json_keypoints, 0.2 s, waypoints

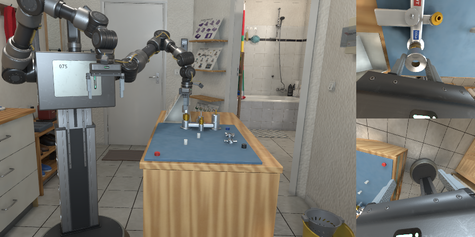R 452 61 1144, 0 0 -100, 0 -100 0, 110. L 69 619 1002, 0 -1 -100, 79 -62 0, 49. Base. Camera 1547 -173 1292, -87 44 -21, 44 90 3
{"right": {"points": [452.5, 61.1, 1264.0, 452.4, 126.0, 1144.0, 452.5, -4.0, 1144.0]}, "left": {"points": [69.2, 620.2, 1122.5, 95.8, 598.0, 1002.5, 41.7, 640.5, 1002.4]}, "base": [0.0, 0.0, 0.000]}

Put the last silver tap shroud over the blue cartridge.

{"right": {"points": [452.6, 61.0, 1263.9, 452.5, 126.0, 1143.9, 452.6, -4.0, 1144.0]}, "left": {"points": [69.2, 620.3, 1116.2, 91.9, 601.4, 996.2, 45.7, 637.7, 996.2]}, "base": [-0.2, -0.1, 0.000]}
